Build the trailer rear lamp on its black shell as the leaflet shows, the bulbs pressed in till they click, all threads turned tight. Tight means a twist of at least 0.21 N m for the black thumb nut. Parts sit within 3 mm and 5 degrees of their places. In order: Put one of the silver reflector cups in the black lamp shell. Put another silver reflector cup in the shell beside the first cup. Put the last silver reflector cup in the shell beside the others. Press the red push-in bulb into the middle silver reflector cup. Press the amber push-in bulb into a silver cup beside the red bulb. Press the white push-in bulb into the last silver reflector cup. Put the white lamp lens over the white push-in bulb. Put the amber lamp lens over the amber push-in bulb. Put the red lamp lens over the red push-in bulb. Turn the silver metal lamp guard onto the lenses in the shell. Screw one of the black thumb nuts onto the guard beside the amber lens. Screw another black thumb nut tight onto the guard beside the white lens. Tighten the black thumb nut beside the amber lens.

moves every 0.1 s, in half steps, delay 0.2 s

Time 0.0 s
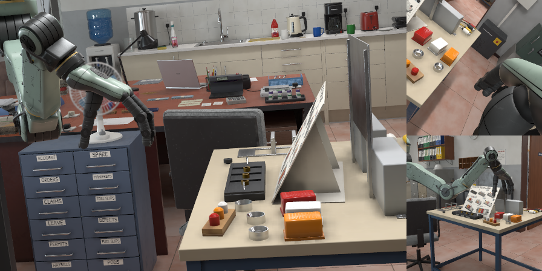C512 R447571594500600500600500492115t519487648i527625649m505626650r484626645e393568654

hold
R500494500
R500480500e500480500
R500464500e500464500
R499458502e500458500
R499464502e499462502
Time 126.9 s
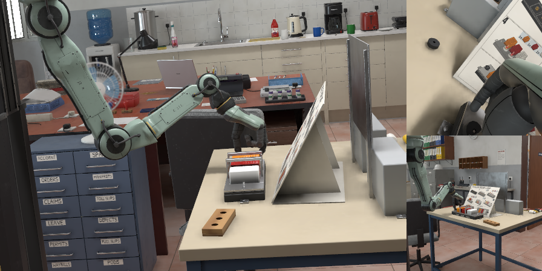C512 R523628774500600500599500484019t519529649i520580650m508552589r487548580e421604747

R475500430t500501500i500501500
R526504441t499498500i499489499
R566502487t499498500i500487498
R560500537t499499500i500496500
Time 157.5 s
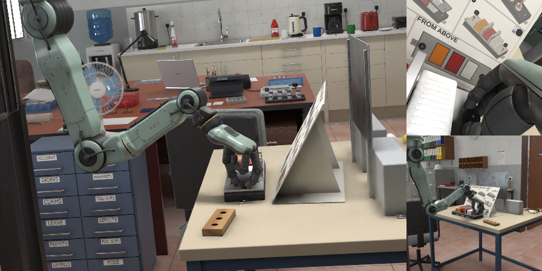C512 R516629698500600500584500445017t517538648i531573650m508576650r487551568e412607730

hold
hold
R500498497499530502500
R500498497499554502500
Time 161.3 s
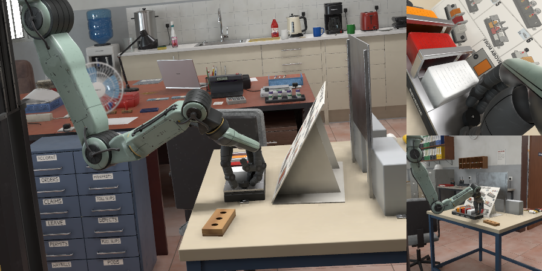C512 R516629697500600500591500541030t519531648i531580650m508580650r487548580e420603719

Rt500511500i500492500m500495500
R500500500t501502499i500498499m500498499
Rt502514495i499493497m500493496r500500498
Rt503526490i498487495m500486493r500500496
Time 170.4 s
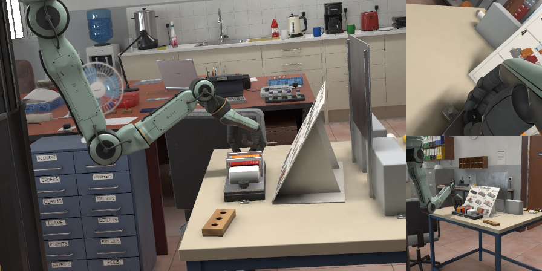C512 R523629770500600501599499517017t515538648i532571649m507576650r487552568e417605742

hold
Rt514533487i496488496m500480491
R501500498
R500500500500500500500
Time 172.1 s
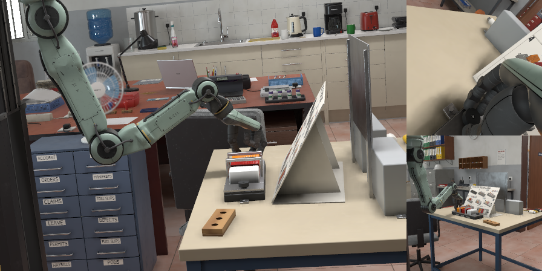C512 R523629769500600500595500532024t516534648i532576650m507580650r487552568e419605741

R499460502t503494501i499509500m501505500r500498507
R499440502504500501500i499503500m501501500r500499505
R498428499509500505500
R495426493519500508500i500498501r500500502
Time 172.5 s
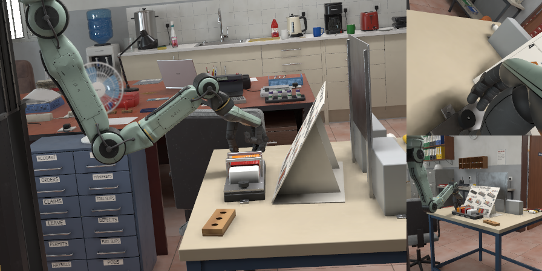C512 R523623769500600501593500536046t519524648i530590649m508589650r487549577e422604741

R488434490527500512500
R476444485530500514500
R464454483532500514500
R454468483532500514500
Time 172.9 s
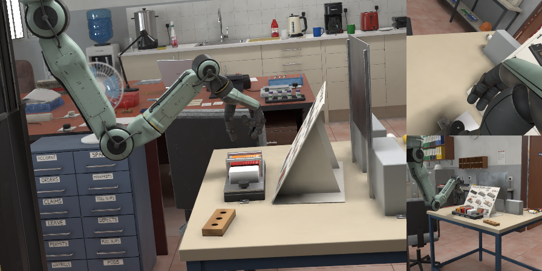C512 R520606768493598519593500536045t519524649i530588650m508588650r487548579e428602738

R446480481532500514500
R446486481528500513500
R450488482522498511500
R468494489513498506500
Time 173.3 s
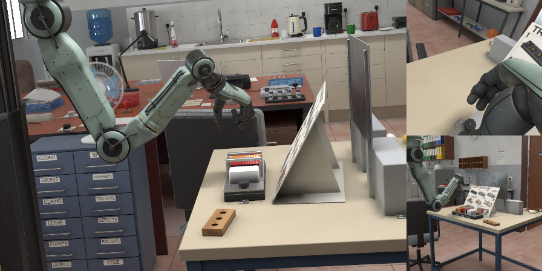C512 R510600765486591540593499536045t519524649i530588650m508588650r487548579e423604733

R488500498505500504500
R499502502
hold
hold
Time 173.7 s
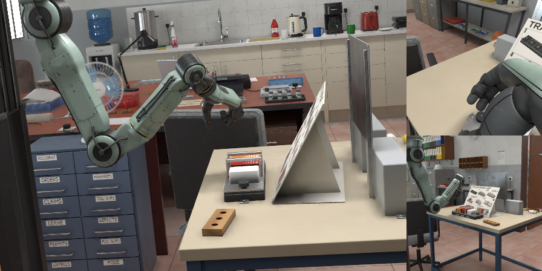C512 R504599764482587547593500536045t519524649i530588650m508588650r487548579e421604732

hold
hold
hold
hold
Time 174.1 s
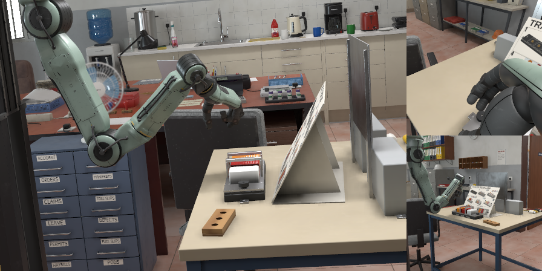C512 R504599764482587547593500536045t519524649i530588650m508588650r487548579e421604732

hold
hold
hold
hold
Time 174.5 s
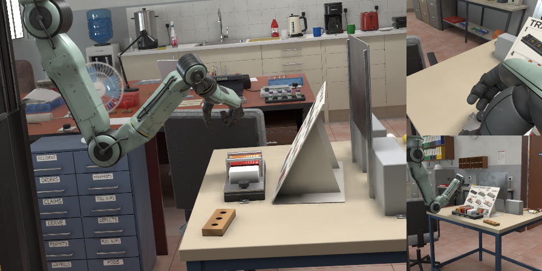C512 R504599764482587547593500536045t519524649i530588650m508588650r487548579e421604732

hold
hold
hold
hold
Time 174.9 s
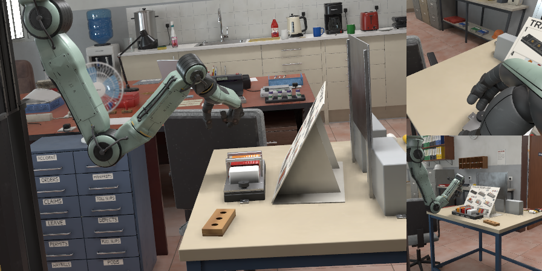C512 R504599764482587547593500536045t519524649i530588650m508588650r487548579e421604732

done
